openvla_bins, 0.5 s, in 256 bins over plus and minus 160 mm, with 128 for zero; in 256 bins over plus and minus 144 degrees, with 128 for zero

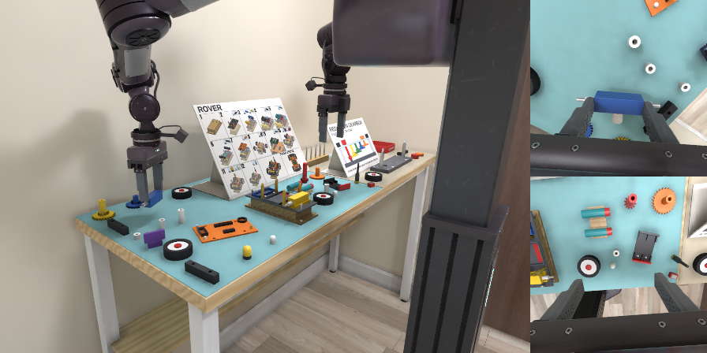R 199 -122 1034, -1 96 28, 64 -21 74, 93. L -284 38 866, -1 96 29, -18 29 -94, 63. Base. Camera 364, 1 -96 -29

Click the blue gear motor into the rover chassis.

128 128 128 128 128 128 216 180 92 134 128 170 141 120 128 128 128
